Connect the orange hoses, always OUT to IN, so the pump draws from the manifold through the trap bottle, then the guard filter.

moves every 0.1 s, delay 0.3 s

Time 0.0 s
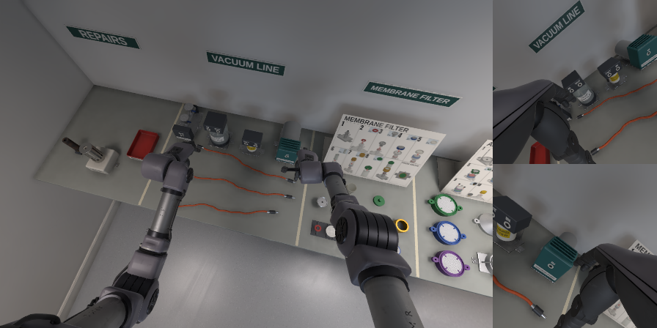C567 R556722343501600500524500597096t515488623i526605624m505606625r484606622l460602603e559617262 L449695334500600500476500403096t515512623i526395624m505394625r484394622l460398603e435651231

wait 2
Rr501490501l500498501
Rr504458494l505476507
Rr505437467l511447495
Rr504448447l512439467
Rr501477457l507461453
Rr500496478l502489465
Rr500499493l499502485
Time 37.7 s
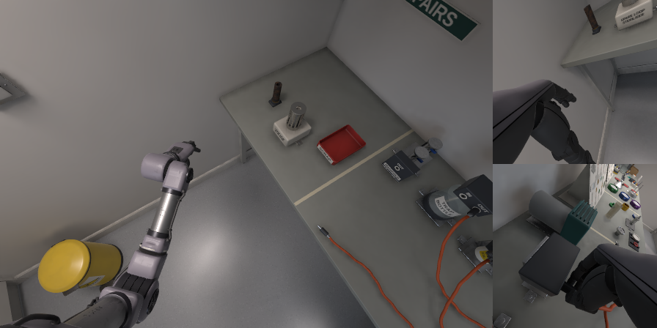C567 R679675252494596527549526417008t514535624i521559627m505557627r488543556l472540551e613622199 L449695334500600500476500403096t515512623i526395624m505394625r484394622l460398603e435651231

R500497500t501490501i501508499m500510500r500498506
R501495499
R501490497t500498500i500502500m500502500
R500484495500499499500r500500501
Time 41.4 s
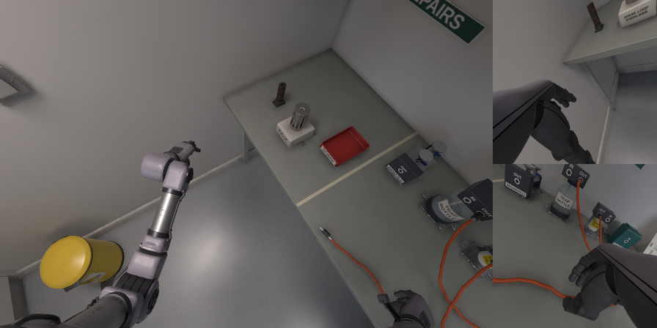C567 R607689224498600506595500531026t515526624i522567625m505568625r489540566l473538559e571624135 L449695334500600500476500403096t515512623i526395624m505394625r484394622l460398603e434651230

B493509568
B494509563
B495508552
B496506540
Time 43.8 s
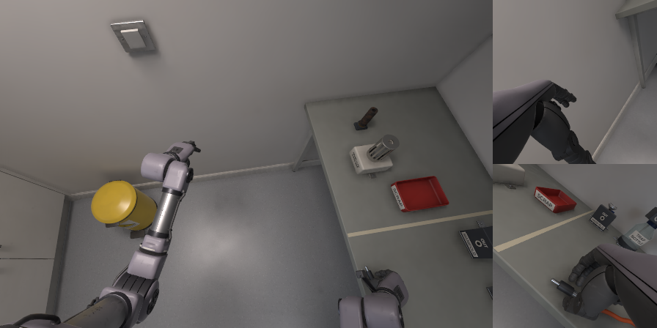C567 R602702237498600506595500533026t515526624i522567625m505568625r489540566l473538559e553640149 L449695334500600500476500403096t515512623i526395624m505394625r484394622l460398603e435651231

Rm500500501
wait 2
R499501499500500501500t500503500i500497500m500498500
Rt500504500i500496500m500496500
Rt500504500i500496500
Rt500504500i500496500m500496500
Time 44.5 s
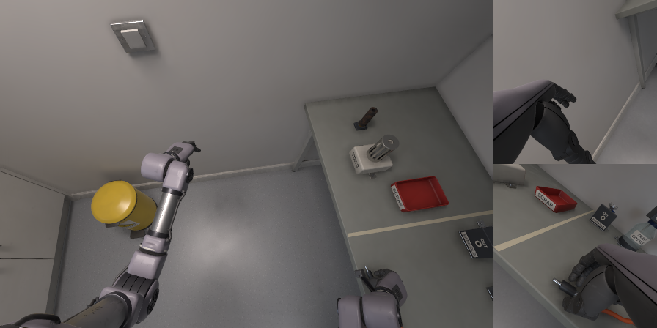C567 R602702237498600506594499533026t515526624i522567625m505567625r489540566l473538559e553640149 L449695334500600500476500403096t515512623i526395624m505394625r484394622l460398603e435651231

Rt500504500i500496500m500496500
Ri500496500m500496501
Rt500504500i500495500m500496501
Rt500499500i500501500m500496501
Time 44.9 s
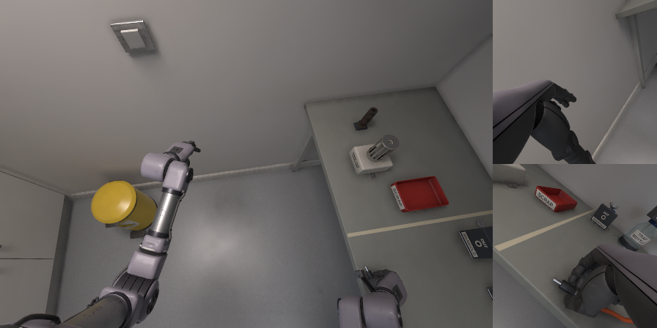C567 R602702237498600506594500533016t515531624i522562625m505562625r489540566l473538559e553640149 L449695334500600500476500403096t515512623i526395624m505394625r484394622l460398603e435651231

Ri500501500m500495500
Rt500506498i500496499m500498499
Rt501519494i499490497m500495497r500500498l500500498
Rt503529489i499485495m500491495r500500497
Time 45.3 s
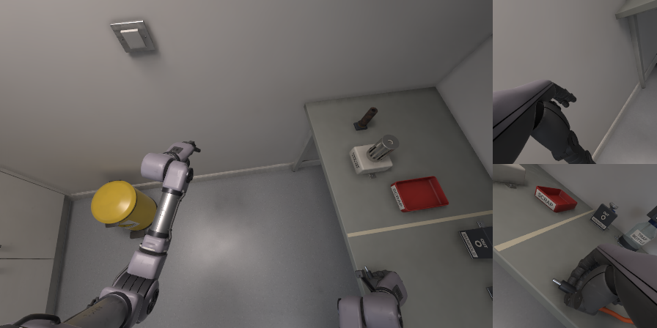C567 R602702237498600506594500533013t515531625i522561626m505558625r489540566l473538559e553640149 L449695334500600500476500403096t515512623i526395624m505394625r484394622l460398603e435651231

R500500500t504530487i499484494m500488493l500500497
R500498500t504529488r500500497
R500493500r500500497l500500498
R500487500m500487494l500500498
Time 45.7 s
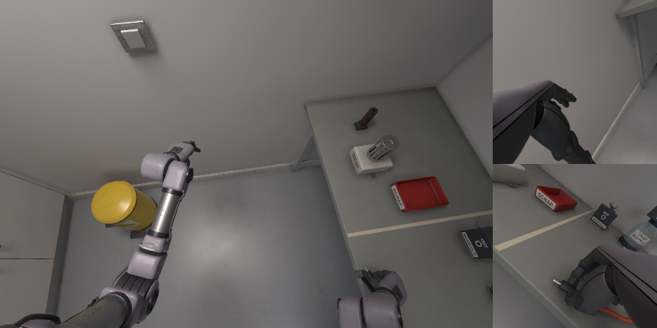C567 R602702237498600506594500533009t515534624i522559625m505557625r489540564l473538558e553640149 L449695334500600500476500403096t515512623i526395624m505394625r484394622l460398603e435651231

R503483501501503501500r500500497l500500498
R507482502502508504500
R512481504504512506500t504529487i499483493r500501497l500501498
R515482505504515506500
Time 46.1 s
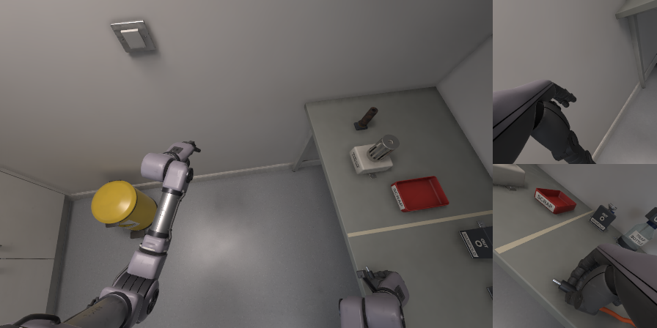C567 R602698237497600507595500532008t515535624i522559626m505557625r489540561l473538555e555639148 L449695334500600500476500403096t515512623i526395624m505394625r484394622l460398603e435651231

R517483505504516507500
R517484505504516508500m500486493r500501498l500501498
R519486505504516507500
R520488506504516507500
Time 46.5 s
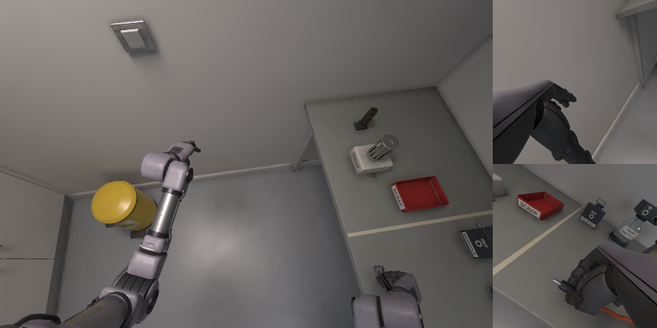C567 R607690239491599513599507514008t515535624i522559625m505557625r488541558l473539553e568638149 L449695334500600500476500403096t515512623i526395624m505394625r484394622l460398603e435651231

R520490506504516507500r500501499l500501499
R520492506504516507500
R520494507504516507500
R522496507505516508500
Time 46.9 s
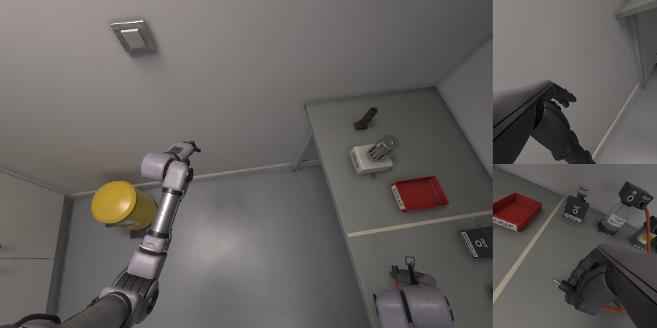C567 R615685242484596523598519490008t515535624i522559625m505557625r488542556l472539551e586631151 L449695334500600500476500403096t515512623i526395624m505394625r484394622l460398603e435651231

R522497507505516508500
R523498507504516508500
R522500507504516507500
R522501507504516507500
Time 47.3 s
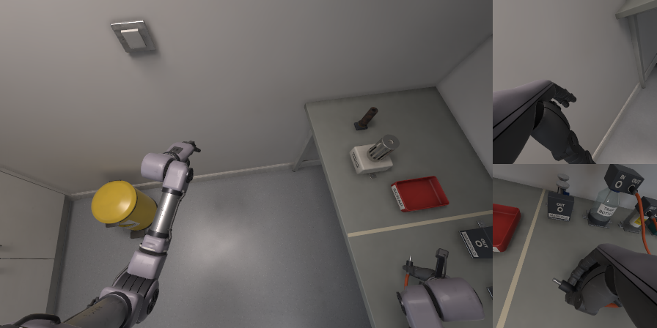C567 R624682245480592534590531469008t515535624i522559625m505557625r488543555l472540551e603620155 L449695334500600500476500403096t515512623i526395624m505394625r484394622l460398603e435651231

R522502507505516507500
R523503507505516507500
R523504507504515507500
R523505507504516507500
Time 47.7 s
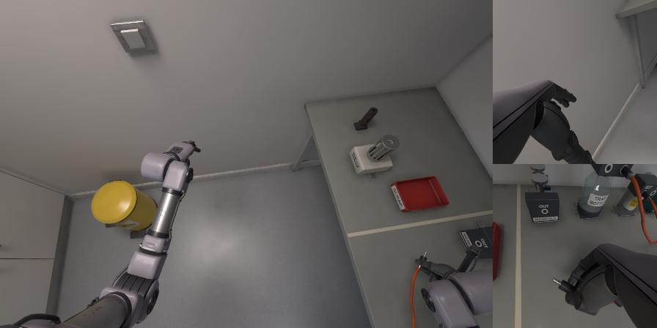C567 R634682248480587545576543451008t514535624i522559625m505557625r488543555l472540551e612612160 L449695334500600500476500403096t515512623i526395624m505394625r484394622l460398603e435651231

R523506507504516507500
R522508506504515507500
R522509506505516507500
R522509507505516508500
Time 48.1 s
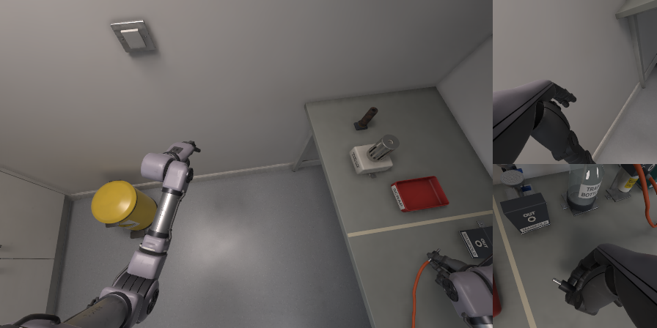C567 R644684252483581555557554438008t514535624i522559625m505557625r488543555l472540551e615612165 L449695334500600500476500403096t515512623i526395624m505394625r484394622l460398603e435651231

R522509506504516508500
R522509506504516507500
R519508505504514506500
R514507504503511505500
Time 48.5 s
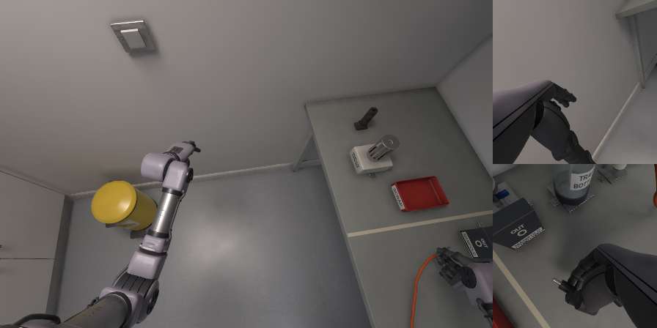C567 R654688255488575564534564431008t514535624i522559625m505557625r488543555l472540551e615616171 L449695334500600500476500403096t515512623i526395624m505394625r484394622l460398603e435651231

R509505502502508503500
R506503501501505501500
R503502500500503501500
R502501501
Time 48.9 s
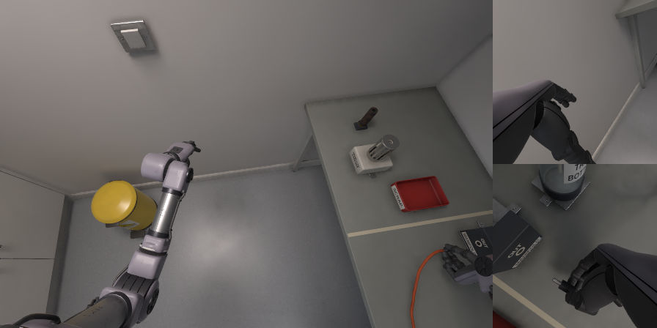C567 R661691258494571570515570430008t514535624i522559625m505557625r488543555l472540551e614619176 L449695334500600500476500403096t515512623i526395624m505394625r484394622l460398603e435651231

hold
R500500500
hold
hold
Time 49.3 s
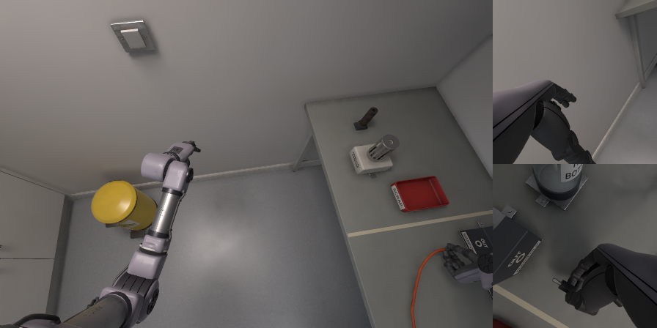C567 R663692258496571571511571430008t514535624i522559625m505557625r488543555l472540551e614619178 L449695334500600500476500403096t515512623i526395624m505394625r484394622l460398603e435651231

hold
R518499502500502501500
R535499504500503501500
R533498505501502501500
R521500503
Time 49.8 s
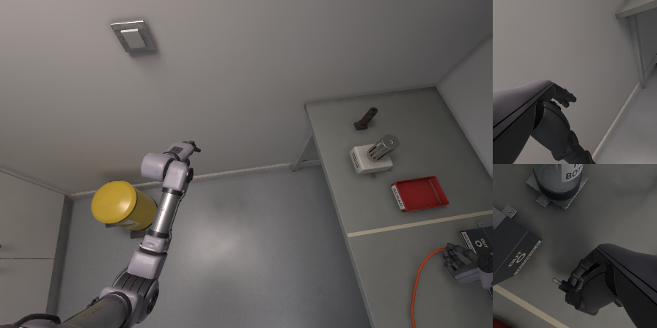C567 R664692258496571570511570430008t514535624i522559625m505557625r488543555l472540551e614620180 L449695334500600500476500403096t515512623i526395624m505394625r484394622l460398603e435651231

R513501501
R510500502
R508499502
R506500501
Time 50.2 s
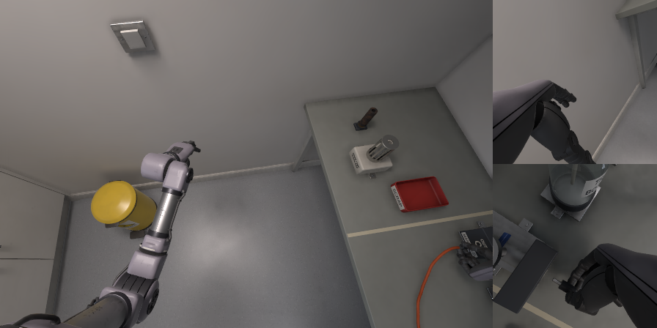C567 R676692259496570571508571430008t514535624i522559625m505557625r488543555l472540551e615620190 L449695334500600500476500403096t515512623i526395624m505394625r484394622l460398603e435651231

R505501500
R505500501
hold
R502499500
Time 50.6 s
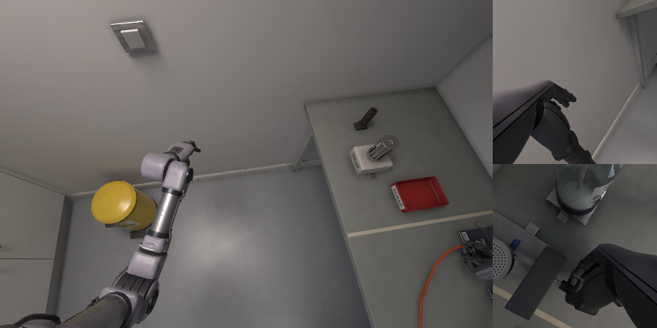C567 R679691260497570571508571430008t514535624i521559625m505557625r488543555l472540551e615620194 L449695334500600500476500403096t515512623i526395624m505394625r484394622l460398603e435651231

hold
hold
R506497502500500499500
R510495503501500498500
